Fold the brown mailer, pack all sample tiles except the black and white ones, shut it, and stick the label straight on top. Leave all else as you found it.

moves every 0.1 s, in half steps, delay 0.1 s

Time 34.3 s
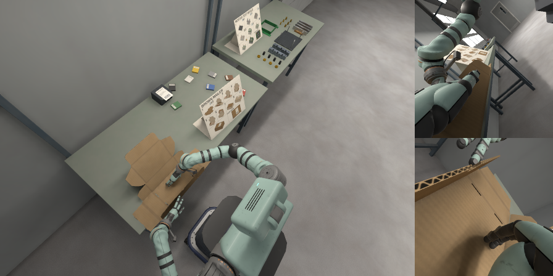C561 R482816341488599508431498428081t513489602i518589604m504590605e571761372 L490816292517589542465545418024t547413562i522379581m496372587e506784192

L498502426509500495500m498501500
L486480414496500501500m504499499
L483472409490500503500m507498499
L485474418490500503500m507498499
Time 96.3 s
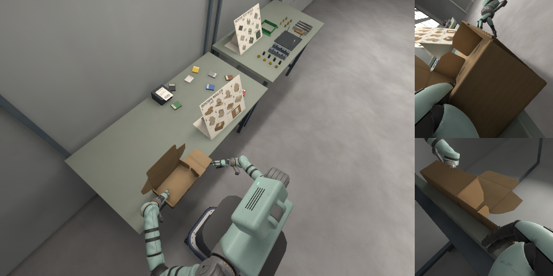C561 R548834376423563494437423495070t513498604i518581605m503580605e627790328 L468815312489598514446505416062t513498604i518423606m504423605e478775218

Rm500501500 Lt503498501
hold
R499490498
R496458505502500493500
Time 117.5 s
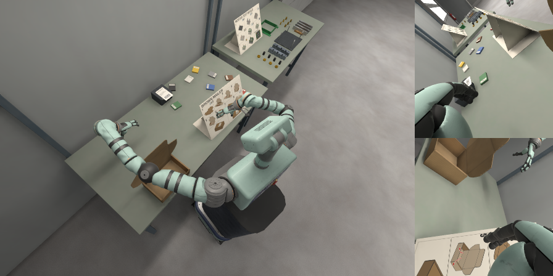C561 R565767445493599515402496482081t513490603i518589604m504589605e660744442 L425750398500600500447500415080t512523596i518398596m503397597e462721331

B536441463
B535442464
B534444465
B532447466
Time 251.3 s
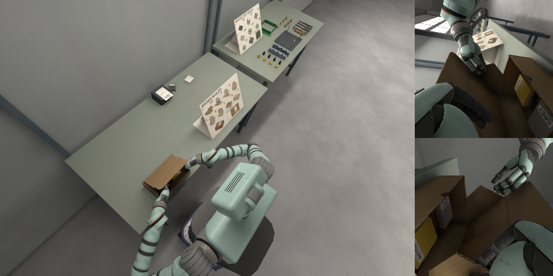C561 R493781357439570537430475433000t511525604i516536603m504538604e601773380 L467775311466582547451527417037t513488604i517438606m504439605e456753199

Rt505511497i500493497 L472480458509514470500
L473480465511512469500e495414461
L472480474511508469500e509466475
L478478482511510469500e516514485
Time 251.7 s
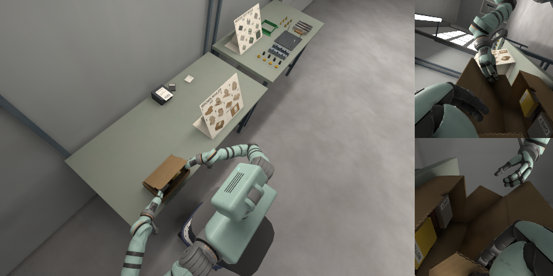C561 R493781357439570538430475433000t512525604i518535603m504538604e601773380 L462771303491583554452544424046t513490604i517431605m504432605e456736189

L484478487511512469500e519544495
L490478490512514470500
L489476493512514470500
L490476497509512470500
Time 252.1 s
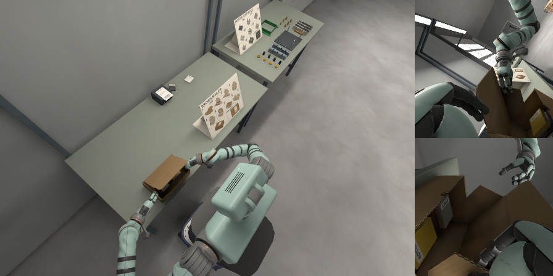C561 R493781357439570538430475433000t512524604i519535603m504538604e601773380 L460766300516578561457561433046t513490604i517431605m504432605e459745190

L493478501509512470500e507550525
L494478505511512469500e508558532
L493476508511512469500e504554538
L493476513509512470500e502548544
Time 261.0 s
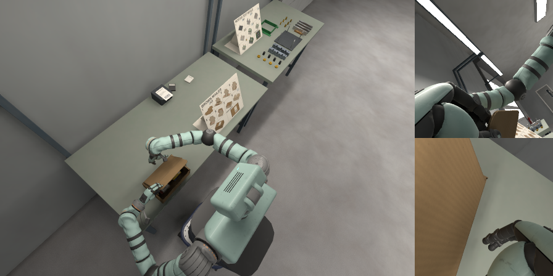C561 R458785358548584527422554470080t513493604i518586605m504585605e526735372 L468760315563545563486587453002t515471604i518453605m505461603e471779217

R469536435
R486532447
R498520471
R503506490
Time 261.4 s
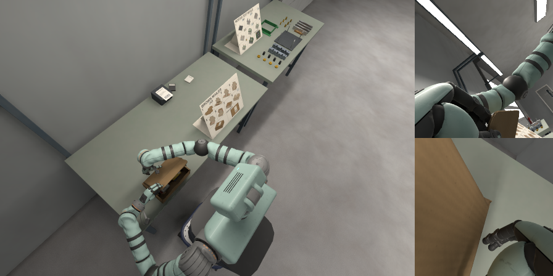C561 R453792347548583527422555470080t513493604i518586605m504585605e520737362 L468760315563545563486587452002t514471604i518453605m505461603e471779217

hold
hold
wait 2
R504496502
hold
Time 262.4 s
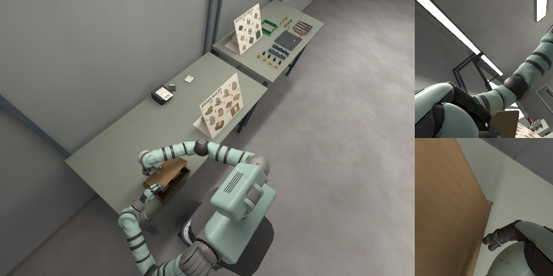C561 R453792347547584527421554470080t513493604i518586605m504585605e521738363 L468760315563545563486587452002t514471604i518453605m505461603e471779217

L506500498503502508500
L511504494512500518500
L512508493518500526500
L512510493520500528500
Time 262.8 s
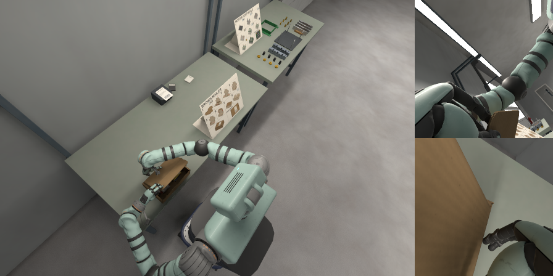C561 R453792347547584527421554470080t513493604i518586605m504585605e521738363 L469761314559546567479588458001t514471604i518453605m503463601e474781217

L512512493520502528500
L509512495520502528500
L509514498518502529500
L509516498518502529500
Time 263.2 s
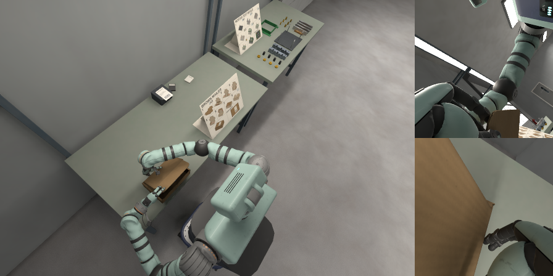C561 R453792347547584527421554470080t513493604i517586605m504585605e521738363 L471764313549545574462588472000t514471604i518452605m503464601e478783218

L509516498518502529500
L506516501518500529500
R502498499 L504518502518500529500
Ri502499500 L504518505517502528500
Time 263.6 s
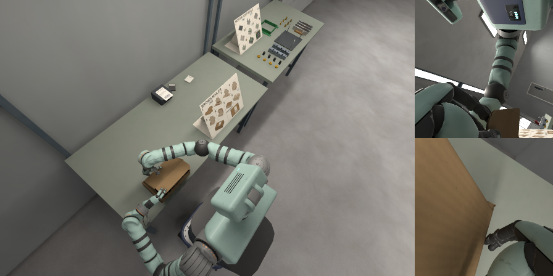C561 R453792347547584527421554471080t513493604i516586605m504585605e521738363 L472767312540542581445582485000t514470604i518451606m503463601e481786219

L502518506517502528500
L501518507518500529500t492485493i499516493
Ri503500500 L501518507518500529500
R504496499 L498518507518500526500i498514494
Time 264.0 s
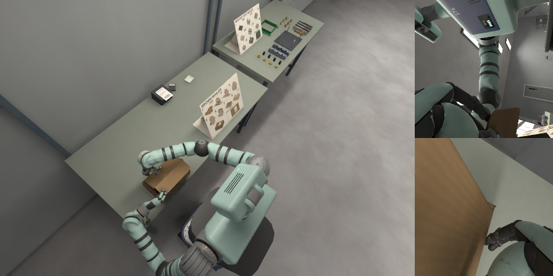C561 R453793347547584527421554471080t513493604i516585605m504585605e521738362 L471771312533536587429571497001t514471604i520452605m503462601e484787222

Ri503500500 L498514507518500526500
L499514506518500529500
Ri503500500 L498514507518500529500t494485494m502505497
L495514509517500528500
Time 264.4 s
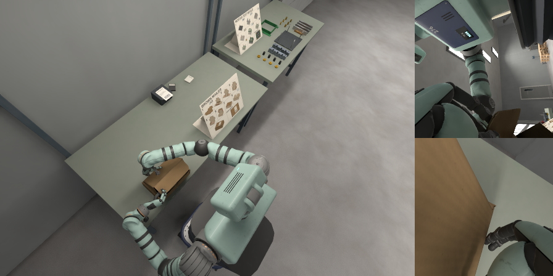C561 R453792347547584527421554471080t513493604i517586605m504585605e521738363 L470775313526528592417555507001t512471603i518453605m502461602e485788224

L496510508512498521500
L499504506504498512500m499506498
Lt494483494i499509496m498505498
Lm498507497
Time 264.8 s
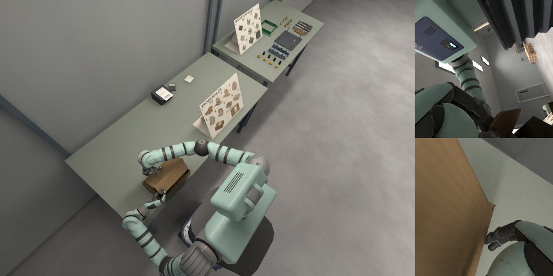C561 R453792347547584527421554471080t513493604i518586605m504585605e521738363 L469777314523522595411544511002t513472604i518456604m505459603e486789226

Ri503499501
L498498501496496501500t497490497i500506498m500505498
L488500501489486506500t500499500i500501500m502500500
L483500501485476510500t500501500i500500499m502499500
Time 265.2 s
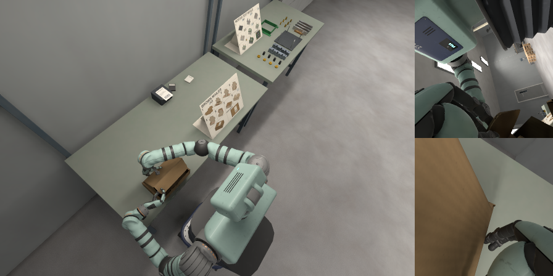C561 R453792347547584527421554471080t513493604i518586605m504585605e521738363 L469777314521524595411544509002t512471604i518454605m502458604e486789225

L488500497484470512500t500502499i500500499m501500499
L495500497486468514500t500502499i500500499m500501498
L498498494486466514500t500503500i500499500m500502498
Ri502498501 L498498494484466512500t500508500i500492500m501493498e542512495
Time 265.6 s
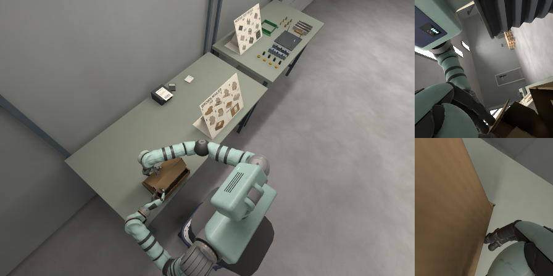C561 R453792347547584527421554471080t513493604i518587605m504585605e521738363 L466777314498536593408535484009t512474603i518451605m504452605e493791222

Ri501497501 L498498494485468510500t500516501i500484500m501484499
L496500495485470507500t501525500i499477499m501479499
L493502498485476504500t501529499i499477498m499483500
L490506500487484500500t502528499i499482498m499492501
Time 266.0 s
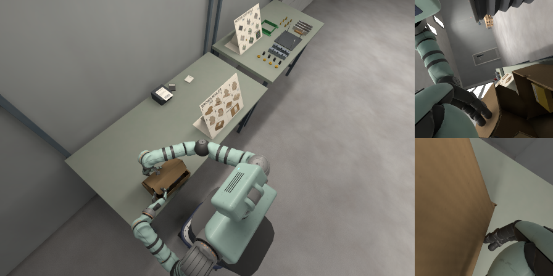C561 R453792347547584527421554470080t513493604i519586605m504585605e521738363 L465778313475545586412526460037t511483604i518432605m505434604e500792222

L487510503489490496500t503524498
R503500500498502501500i501497500 L487512503492496493500t502509500i500503501
R502500503497510505500i501496500 L487516500t501494500i500513502m500501501
R504502505497518510500 L490524497t502485499i500518501m500504500
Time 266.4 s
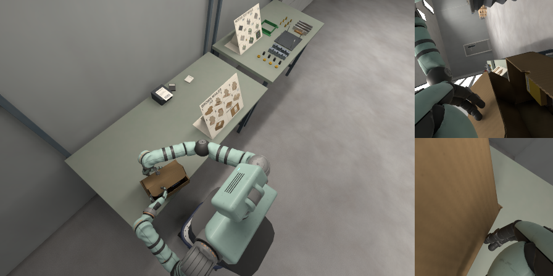C561 R454792347546585526420553472080t513493604i517587605m504585605e521738364 L463779313472551582414525455055t511493604i517422604m503429604e499792221

R507502502496518514500 L499534496t503480498i500518500m500508500
R507502499494516515500i501497501 L506536495t503484498i500513499e532506502
R509502498496516514500 L509534498t503491499i500507499m500509500
R508502497497514512500 L507532499t502497500i500502500m500508500
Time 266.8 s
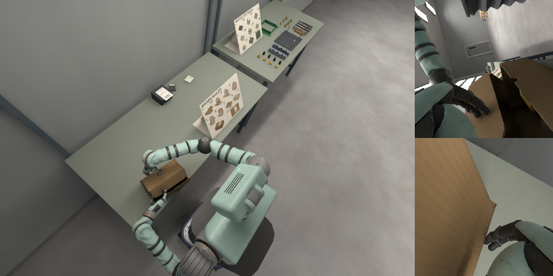C561 R454793347540590517412543482080t513493604i517585605m504585605e526741370 L463786311473550582414526456045t511487604i517434605m503424605e504793220

R506502495497514510500 L506530498t502500500i500499500m501508500e513498484
R506500495497514510500i502497502 L506530498t502502501i500497501m501507501e508496478
R506502495497512510500 L505530496t502503500i500496500e513500490
R508504497497510510500 L505526496t503504500m500506502e518502496
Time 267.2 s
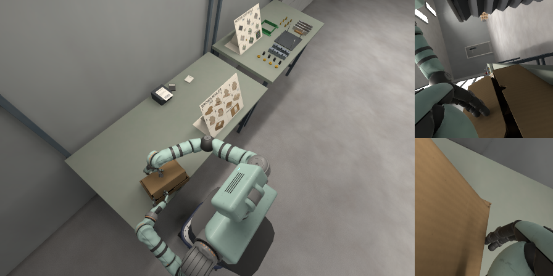C561 R455794346534593512407535492080t513493604i517586605m504585605e529743373 L465792310474550583414526457046t510488605i517433605m503424603e506792217

R506502498499510508500 L504520499t503504500i500497500
R506502495499510508500i502496501 L504512499t502503500m500505501
R508504494499512511500 L504508499t501501500
R508506494500510510500t506501501 L503504500m500505500
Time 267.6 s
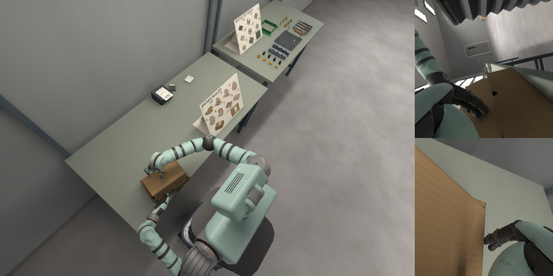C561 R455794345529595509404529500080t507492604i518584606m504585605e532745375 L466795308473551582414526455051t512491605i517430605m503426605e509792216

Rt509501501
Rt511501501i501499500 Lm500505501
Rt513501501 Lm500505501
Rt515502501i501499500 Lt503502500m500506501
R508510497499504508500t516502502i501500500 L502498499
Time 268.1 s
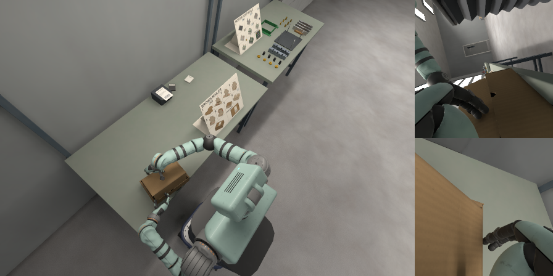C561 R455794345527596508404527503080t505492603i518584605m504585605e532745375 L467796308472551581414525455050t511491604i517430605m503427605e509792216

R509512495499510518500t518502502 L505496491t504502500m500506500
R512518493501514524500t519503502 L508492484t504501500m500506499
R514522492501514527500t521505502i499501500 L508488481m500505499
R511520491501512527500t519509503 L511488481m500502500
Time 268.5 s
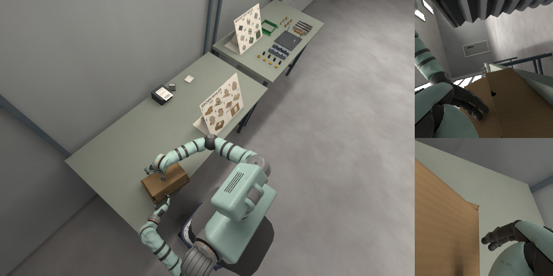C561 R456795344518598508402517509081t509485601i519584605m504585605e536748377 L468795306472551581415525454051t513495604i517430605m504432605e510792212

R506518495501512524500t517514504 L510488484
R502510496502510519500t511512503i499500500 L509490485t501498500m500497500
R502504496 Lt499499500m500496500
Rt505511502 Lt498499500
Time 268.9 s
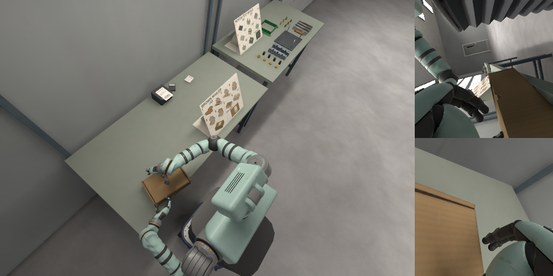C561 R456797344505600508401504516081t520490604i518585605m504585605e539752378 L470793302471552581415525454049t515493604i517430605m504432605e512791210

Rt506510502
Rt505510502
Rt502511502
Rt501511503
Rt500512503 L499498498
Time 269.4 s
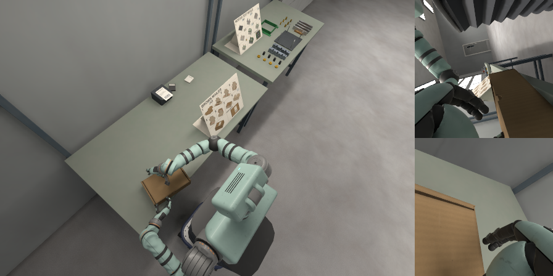C561 R457797343505600507401504516081t518491604i518585605m504585605e539752378 L470793302471552581415525454050t513492604i517430605m504429605e512791210

Rt499512503 L497500500
Rt499512503
Rt499513503
Rt498513503
R500506503t498513503
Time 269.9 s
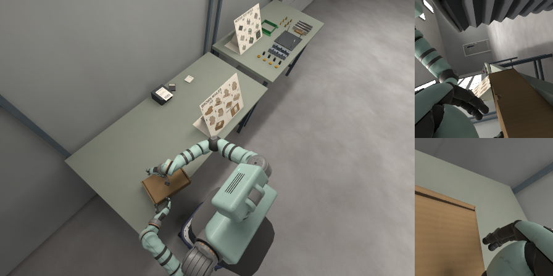C561 R457797343505600507401504516081t516492604i518585605m504585605e539752378 L469793302471551581415525454050t513492604i517430605m504429605e512791210

Rt498513503 Le479490473
Rt497513503 L501496502e447472440
Le427456427
Rt497513503 Le420446431
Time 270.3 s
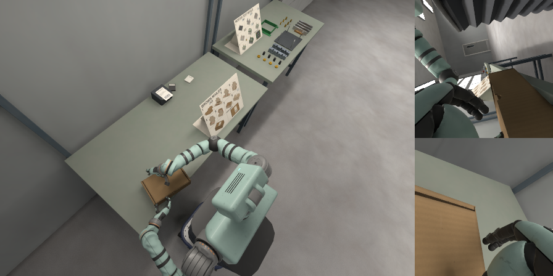C561 R456797343505600507401504516081t515492604i518585605m504585605e539752377 L469793302471552581415525454050t513492604i517430605m504429605e501785200

Rt497513503 L502498499e417440441
Rt497513503 Le416436452
Le417432463
Rt497514502 Le423430477
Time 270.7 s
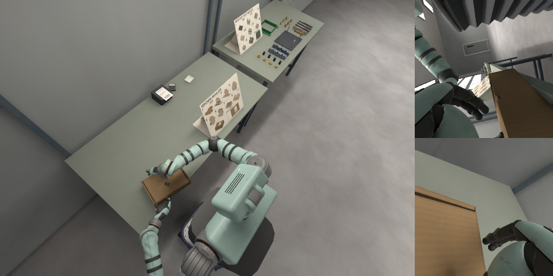C561 R456797343505600507401504516081t514492604i518585605m504585605e539753378 L469793302471552581415525454050t513492604i517430605m504429605e483771189

Le429432487
Rt496514502 Le436436497
R501504504 L504498502500500500500t500497500i500502500m500502500e446446502
R501488504 L524506511500492500500t500491500i500508500m500508500e459464509
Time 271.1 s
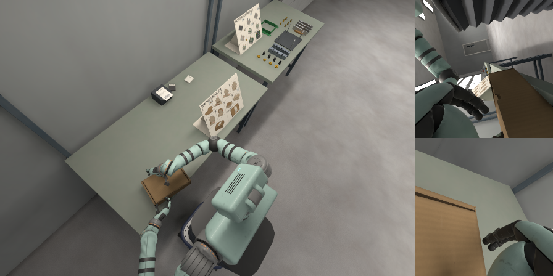C561 R456797343505600508401504517080t513493604i518585605m504585605e539752377 L469793302471551581415525453049t513492604i517430605m504430605e469757187

R501468504t497514502 L552512520500482500500t500487500i500512500m500512500
R502450503t499505501 L567510526502478499500t500498500i500501500m500501500e423456558
R504432502t502492499 L575512527503474500500t500491499i500505499m500502499e437488578
R507418502t502489498 L579522529498472501500t500498500i500504500m500504500e480544577
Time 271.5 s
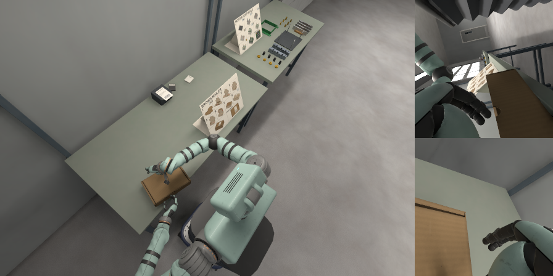C561 R456787344504600508401503516070t510503606i518585605m504585605e538748380 L482797308458550575424526440034t513483604i517437605m504436605e456752199

R518408506498494501500t502490498 L578528538497474500500t500497500i500505500m500505500
R534404514497490500500 L572530545497476500500t500499500m500504500
R549408523497488500500 L567528552497476500500t500494499i500504499e540586580
R558412531497488500500 L562526553500478500500t501486497i500508498m500503499e543572583
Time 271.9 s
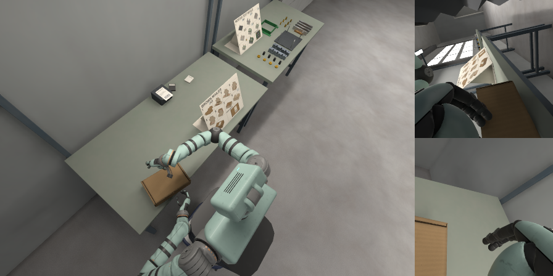C561 R463767346502600507401502510079t512494604i518585605m504585605e541738387 L497804317444551565438525426024t513479604i517443605m504442605e462771215

R562414533497486500500 L543518548500484500500t500499500i500501500m500501500e528546577
R562414530497486500500 L521508542498488501500t500496499i500503499m500503499e507520571
R559414530496488498500 L504504538t499507502i500495502m500499501e496506557
R558414528496488498500 L496500534499496498500i500496501e495500542
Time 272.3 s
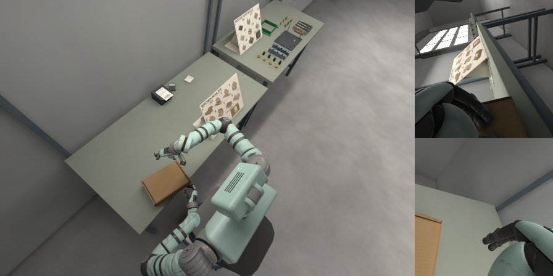C561 R476748353501600505400501500079t512493604i518585605m504585605e552727397 L502807327438551559445525421016t513474603i517446604m504445604e466777230

R558412528497486500500 L492496532500496497500e497498535
R553418525497488500500 L492496532500496500500e497496535
R531450514 L493498533500496500500m499498501e491490543
R509484505499498498500 L492498532500496500500m499497501e484484551
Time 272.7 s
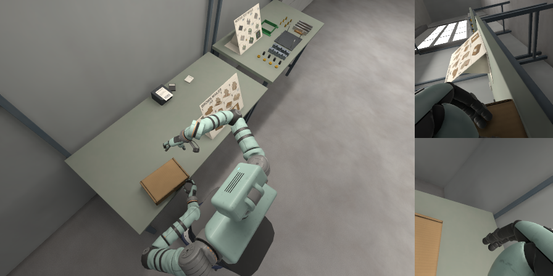C561 R486733358500600503400500492079t512493604i518585605m504585605e562718402 L501807334436551557448525419023t512478605i517442605m504444605e465777239

L490498533500496500500e483480552
L491496530m500497501e484480548
L495496517500498500500e491486527
hold
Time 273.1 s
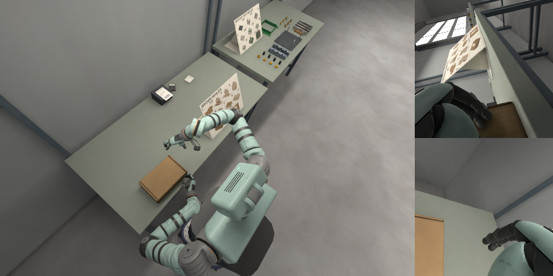C561 R486733359501600503400501492079t512493604i518585605m504585605e562718402 L499807341435551556449525418024t512479605i517442605m503442605e462773248

hold
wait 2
Lm500501500
R500498497
R499498496
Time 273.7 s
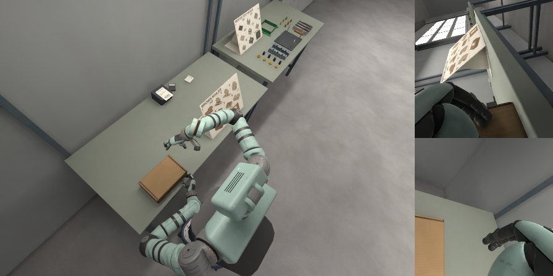C561 R486733359501600503400501492079t512493604i518585605m504585605e562718402 L499807340435551556449525418024t512479605i517442605m503441606e462773248

Lm500501499
hold
hold
Rt500504500i500497500m500496500 L509482475e484486502
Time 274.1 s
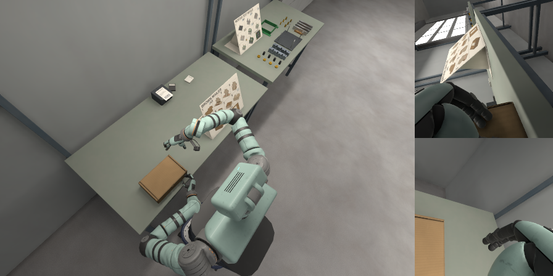C561 R486733358501600503400501492079t512493604i518585605m504585605e562718402 L499807340435551556449525417024t512479605i517442605m503443605e462773248

Rt500510500i500492500m500491500 L513466452e475478491
R500496497t500513500i500489500m500488500 L499450444e467472478
R500496497t500512500i500490500m500488500 L484434441e450448486
Rt500512500i500489500m500488500 L473428440e440426492
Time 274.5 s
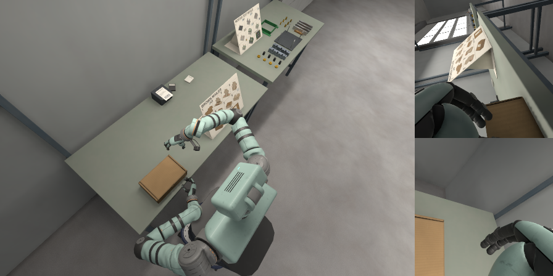C561 R486733358501600503400501492056t512506604i517574606m504573605e561718402 L499797329435551556449525418024t512479605i517442605m503443605e454765245

Rt500513500i500489500m500488500 L463428443e441416483
Rt500507500i500489500m500490500 L445446444502498499500e448418454
Ri500495500m500495500 L428468445
Rt500503500i500495500m500497500 L415488447503496498500
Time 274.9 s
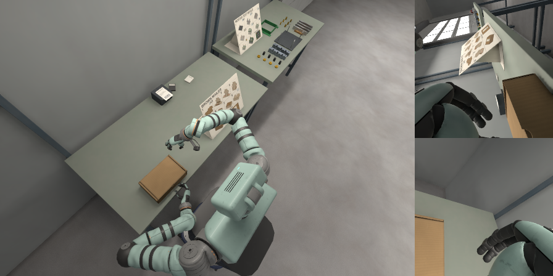C561 R485733359501600503400501492033t512516605i517562606m504561605e561718402 L487785317435552556449526418024t512479605i517442605m503443605e443747235

Rt500499500i500498500m499500500 L409502452
Rt501504499i500495499m500498499 L408512455503498498500
Rt500502500i500499500m500499500 L407514459503498498500
Rt500503500i500498500 L406514465503498498500
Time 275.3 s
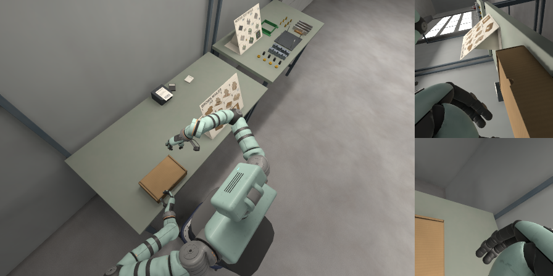C561 R485733358501600503400501492028t513519604i517558605m504560605e562718402 L466788307436552556451529418024t512479605i517442605m503443605e441731216

Rt500506499i500496499m500498500 L406514468505496496500
Rt500500501i500501500m500500501 L406512468505496496500
Rt500499500m500501500 L406510468502498496500
Rm500501500 L404510466502496496500
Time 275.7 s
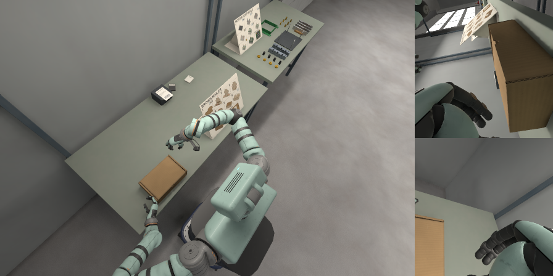C561 R485733358501600503400501492026t513520605i517558605m504559605e561718402 L444791300436552557454533418024t512479605i517442605m503443605e443723206

L404508466505496496500
L406504468505496496500
L406502465505496496500
L408500461505496496500
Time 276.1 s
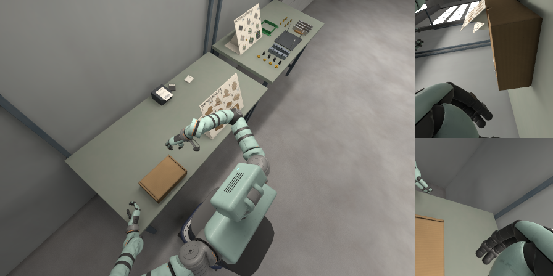C561 R485733358501600503400501492028t512519604i517559605m504560605e561718402 L422793292436552557457537418024t512479605i517442605m503443605e445720203

L411498458503496495500
L411496455505496493500
L412494450506496495500e494498512
L417492446505496496500
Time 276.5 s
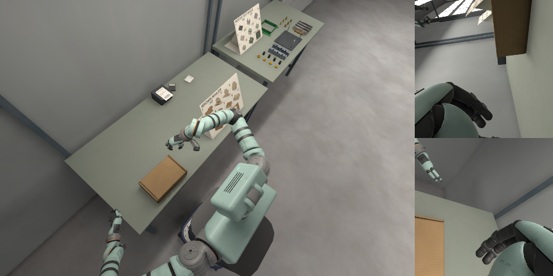C561 R485733358501600503400501492028t512519604i517559605m504560605e561718402 L401793282437552558460542418024t512479605i517442605m503443605e444719203

L418488445505496496500
L420488438505496496500
L425488434506494495500
L428486432506494495500
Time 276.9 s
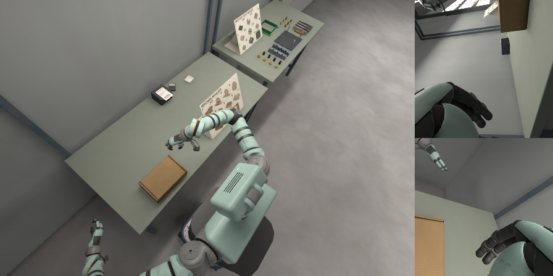C561 R485733358501600503400501492028t512519604i517559605m504560605e562718402 L383792268438553558464547419024t512479605i517442605m503443605e444722205

L435486434505496496500e493530523
L462492459503496498500
hold
L503494500
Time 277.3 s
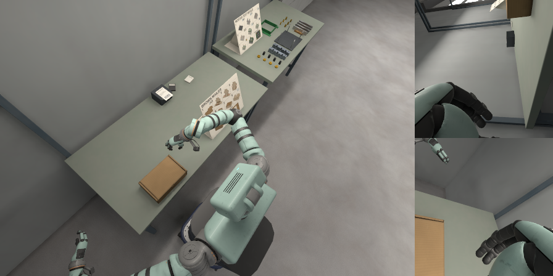C561 R485733358501600503400501492028t512519604i517559605m504560605e562718402 L374790259439553559466550420024t512479605i517442605m503443605e443726208

hold
hold
hold
hold
R506498501 L504496502
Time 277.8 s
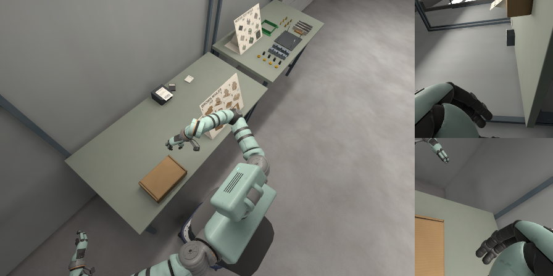C561 R485733358501600503400501492028t512519604i517559605m504560605e561718402 L374790259438553558467550420024t512479605i517442605m503443605e443726208

hold
L506494501
hold
R503496500
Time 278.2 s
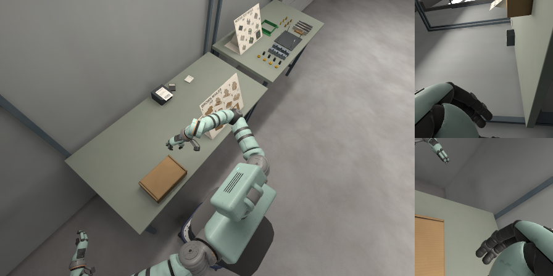C561 R486733358501600503400501492028t512519604i517559605m504560605e562718402 L374790259438553558467549420024t512479605i517442605m503443605e443726208

B501499498
B504494494
B508486489
R505500509 B512478482
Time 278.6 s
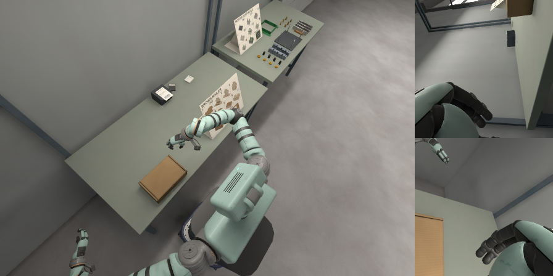C561 R487732362501600503400501494028t512519604i517559605m504560605e565718405 L374790265439552560465550421024t512479605i517442605m503443605e442726214

B516470476
B519464471
B522458466
B525453462
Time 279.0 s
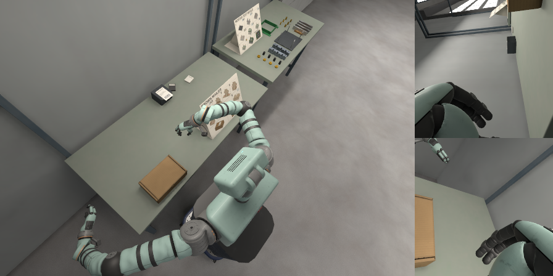C561 R499733387501600503400501503028t512519604i517559605m504560605e580718422 L378790300445553565458550424024t512479605i517442605m503443605e441725242

B527448459
B529444456
B530442453
B530440452
